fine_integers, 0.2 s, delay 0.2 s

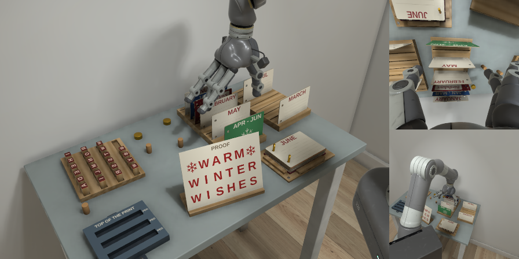R 389 -420 142, 6 5 -100, 82 57 8, 146, tips 0 -86 176, 30 122 159, 0 84 178, -30 124 157. Base. Camera 445 464 692, 5 -80 -60, -100 -4 -2
38936,-42045,14153,14396,27522,1153,14582,0,-8560,17580,3034,12247,15903,0,8352,17774,-3034,12430,15714,0,0,0

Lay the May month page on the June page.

39226,-42393,13289,14355,27452,1140,14598,0,-8552,17585,3034,12565,15590,0,8343,17782,-3034,12481,15755,1,0,-1
